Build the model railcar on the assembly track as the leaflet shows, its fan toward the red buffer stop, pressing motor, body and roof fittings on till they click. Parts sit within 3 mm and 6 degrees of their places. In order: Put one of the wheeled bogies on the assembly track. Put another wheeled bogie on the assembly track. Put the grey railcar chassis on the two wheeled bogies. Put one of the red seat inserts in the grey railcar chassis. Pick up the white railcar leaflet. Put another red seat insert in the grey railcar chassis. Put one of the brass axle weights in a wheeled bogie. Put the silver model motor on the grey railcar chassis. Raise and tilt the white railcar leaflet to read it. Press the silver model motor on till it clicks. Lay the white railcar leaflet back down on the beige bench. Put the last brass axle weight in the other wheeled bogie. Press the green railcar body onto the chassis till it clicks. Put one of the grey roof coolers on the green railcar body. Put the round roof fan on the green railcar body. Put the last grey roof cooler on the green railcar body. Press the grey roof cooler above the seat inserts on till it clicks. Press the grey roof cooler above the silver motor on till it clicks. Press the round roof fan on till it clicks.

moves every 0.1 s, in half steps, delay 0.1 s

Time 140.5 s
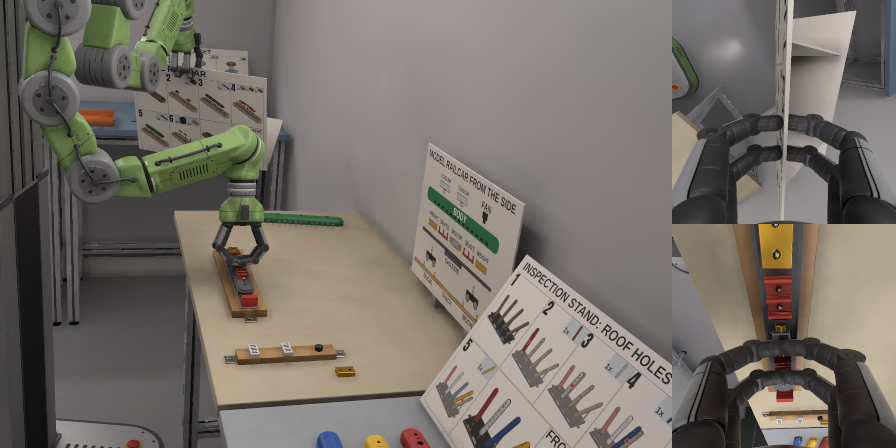C519 R465656620507597476597500526000t518493629i518504629m482504631r482493631e391608603 L402588803508594533521466592000t519506630i518492629m482491629r482506630e384575722

R497476497
R497480497
hold
hold
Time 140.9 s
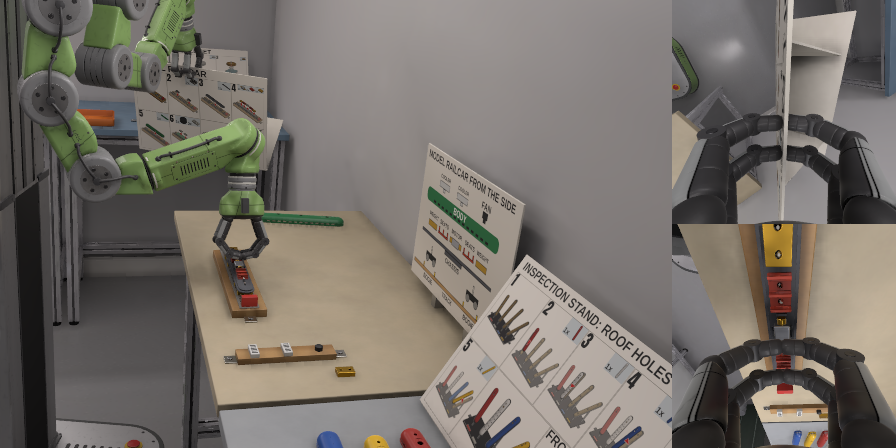C519 R465652620507597475597500526000t518493630i518504630m482504631r482493631e392607604 L401587803508594533521466592000t519506630i518492629m482491629r482506630e384575722

hold
Lt499482484i500526479m500525481r500472469
Rt500503498i500494497m500493496r500507496
Rt500500499i500498499m500497498r500503498
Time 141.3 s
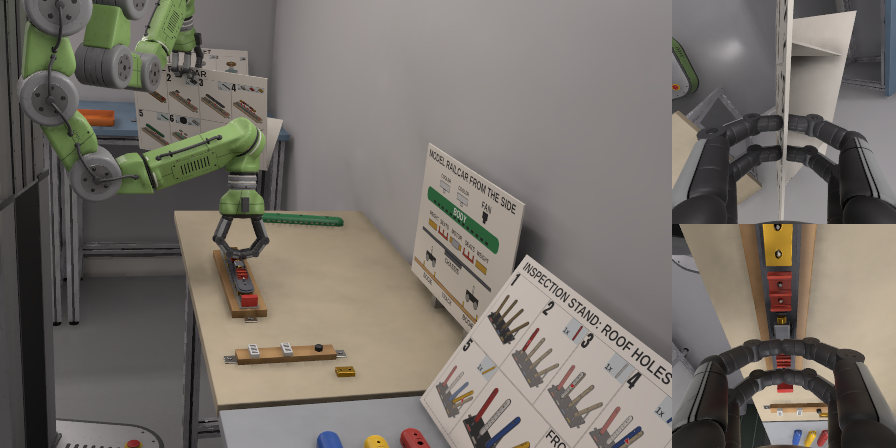C519 R465653620507597475597500526000t518493630i518504630m482504631r482493631e392607604 L402587803508594533521466592000t519506630i518492630m482491629r482506630e384575722

Rt500500499
Rr500503498
R501498488t500499500i500501499m500500499r500500499
R507500473t500490501i500512501m500511500r500490500
